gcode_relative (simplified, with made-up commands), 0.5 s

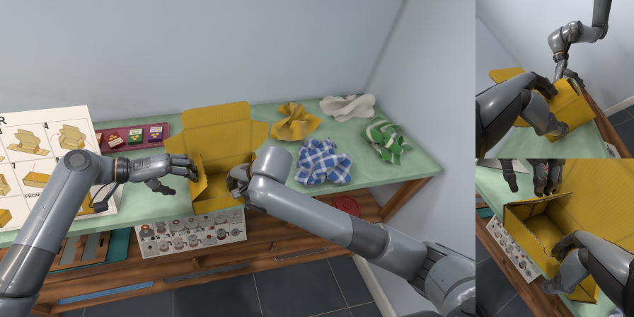R 486 -91 842, -10 1 -99, 94 33 -10, 60, tips 17 8 124, 27 85 125, 6 85 124, -16 85 121. L 512 66 904, 5 -56 -83, -7 83 -56, 64, tips 17 -6 123, 27 -86 124, 6 -88 124, -16 -88 121. Base. Camera 123 -15 1396, 67 -13 -73, -19 -98 0

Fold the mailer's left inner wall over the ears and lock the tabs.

T1 G91 G1 X0.0 Y0.0 Z0.0 A0.0 B0.0 C0.0 S70.6
T2 G91 G1 X1.3 Y-17.3 Z-12.0 A-4.1 B-0.4 C-0.2 S46.9
T2 M100 (thumb) 0.1 -6.1 0.0
T2 M100 (index) -0.7 7.7 -0.3
T2 M100 (middle) 0.0 8.1 -0.3
T2 M100 (ring) 0.7 7.7 0.0
